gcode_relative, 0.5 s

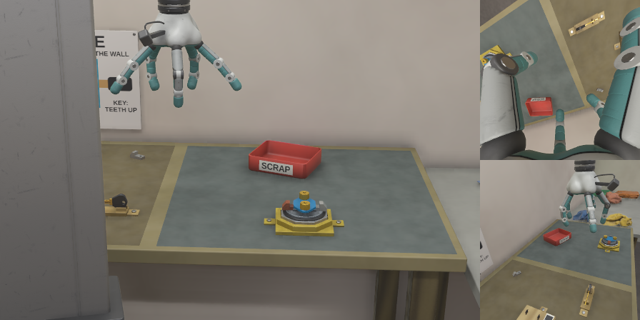R 367 -294 232, 0 1 -100, 100 -6 0, 109, tips 0 -67 147, 113 -37 129, 35 49 147, -35 49 147, -113 -37 129. Camera -1098 -96 647, 91 -20 -35, -21 -98 1

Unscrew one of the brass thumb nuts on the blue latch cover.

G91 G1 X-69.5 Y-85.7 Z0.9 A0.1 B-0.3 C-55.8 S72.5
M100 (thumb) 0.0 12.3 0.0
M100 (middle) -9.7 -13.8 0.1
M100 (ring) 9.7 -13.9 0.1
